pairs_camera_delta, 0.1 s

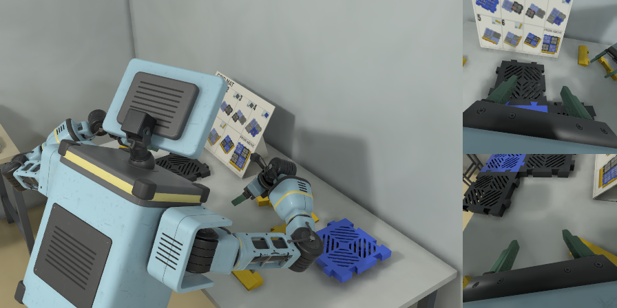R 41 140 1920, -57 43 70, 55 -44 71, 88. L -287 -43 2025, 77 30 56, 40 46 -79, 88. Base. Camera 1978, -3 -86 -51

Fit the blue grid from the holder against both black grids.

R: position x=+35 y=+0 z=-8 rotation rx=-4.2 ry=-1.0 rz=-8.5 | L: position x=+0 y=+0 z=+0
